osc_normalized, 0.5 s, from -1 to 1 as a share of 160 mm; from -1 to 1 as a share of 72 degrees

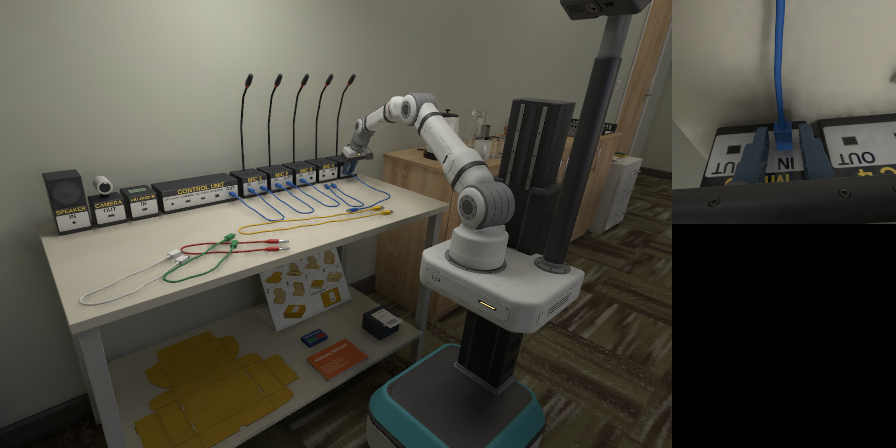R -136 -770 843, 0 -43 -90, 100 0 0, 28. Base. Camera 1000 507 1301, -60 -70 -38, -77 63 3

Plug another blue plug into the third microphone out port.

[0.406, 0.190, 0.237, -0.001, -0.002, -0.114, 0.50, 0.000, 0.000, 0.000]
